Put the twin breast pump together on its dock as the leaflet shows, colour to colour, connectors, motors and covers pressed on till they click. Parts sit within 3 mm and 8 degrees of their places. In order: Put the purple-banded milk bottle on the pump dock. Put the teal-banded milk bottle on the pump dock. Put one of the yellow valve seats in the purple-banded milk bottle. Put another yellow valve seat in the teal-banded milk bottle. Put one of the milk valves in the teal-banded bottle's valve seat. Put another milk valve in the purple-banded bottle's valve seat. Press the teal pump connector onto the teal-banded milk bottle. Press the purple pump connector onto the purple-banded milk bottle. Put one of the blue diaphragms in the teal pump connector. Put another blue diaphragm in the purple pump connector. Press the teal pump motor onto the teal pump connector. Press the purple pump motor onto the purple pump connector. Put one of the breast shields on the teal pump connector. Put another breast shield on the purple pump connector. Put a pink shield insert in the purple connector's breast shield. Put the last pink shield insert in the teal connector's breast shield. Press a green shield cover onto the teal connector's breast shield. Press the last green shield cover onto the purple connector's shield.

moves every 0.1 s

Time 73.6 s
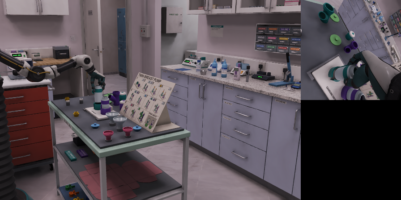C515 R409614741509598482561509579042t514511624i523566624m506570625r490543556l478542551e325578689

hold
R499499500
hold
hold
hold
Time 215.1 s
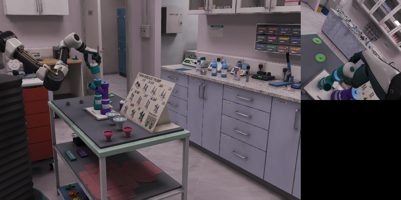C515 R404571735521597512567477570049t516513624i524577625m506578625r490543556l478542551e364579650

hold
hold
R498504503
R498510503
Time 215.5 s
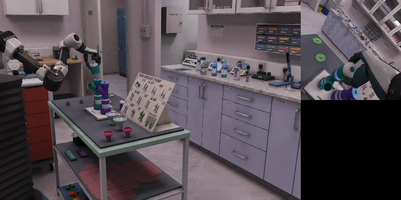C515 R404572735520597512567477570049t516513624i524577625m506578625r490543556l478542551e364579650

R499513502
R499510501
hold
hold
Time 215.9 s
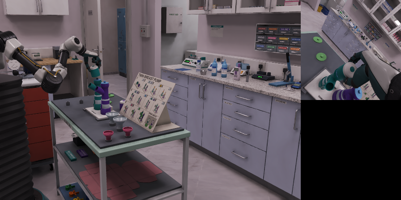C515 R404576735521597512567477570049t516513624i524577625m506578625r490543556l478542551e362582649

R498498501
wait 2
R500508501500500499500
R502516501
R501517501499500499500
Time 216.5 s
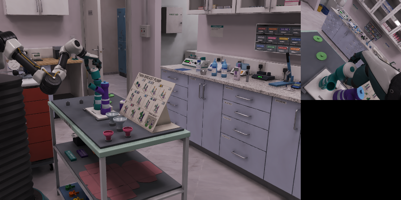C515 R405581735521597512567477570049t516513624i524577625m506578625r490543556l478542551e360583648

R500509501
R500503502
R502499503
R503498504500500501500
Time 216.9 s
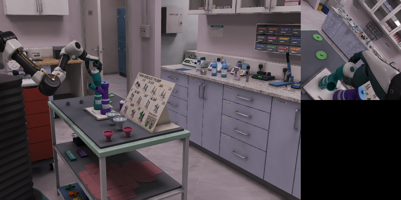C515 R406583736522597511567477571049t516513624i524577625m506578625r490543556l478542551e358586649

R504498504499500503500
R506499504496500507500
R507499505493500511500
R507501506492500513500
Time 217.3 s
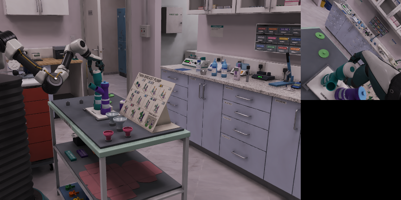C515 R408583737510599505569490572049t516513624i524577625m506578625r490543556l478542551e360585656

R505502506492500512500t502539489
R502503503495500508500
R498503500
hold
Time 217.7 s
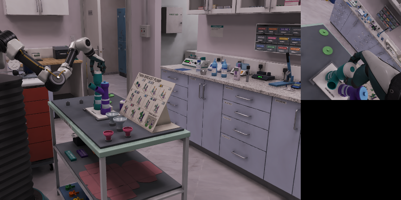C515 R409585738501600499570501572049t515513624i524577625m506578625r490543556l478542551e361584665

hold
hold
hold
R497506500499499501500
R496512500498499502500
